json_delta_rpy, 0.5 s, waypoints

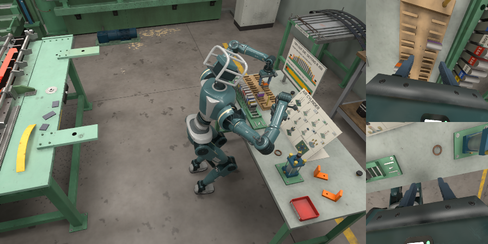R 291 -321 1091, -1 0 -100, 0 -100 0, 54. L 480 176 990, 0 0 -100, -100 0 0, 64. Base. Camera -487 -1217 2229, 14 67 -73, 98 -22 -1

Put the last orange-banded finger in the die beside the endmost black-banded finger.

{"left": {"position": {"x": 75.6, "y": 82.1, "z": -31.5}, "rotation": {"roll": 0.5, "pitch": -0.1, "yaw": 0.0}}, "base": {"forward": -0.1, "left": 0.2, "turn_left": 0.0}}
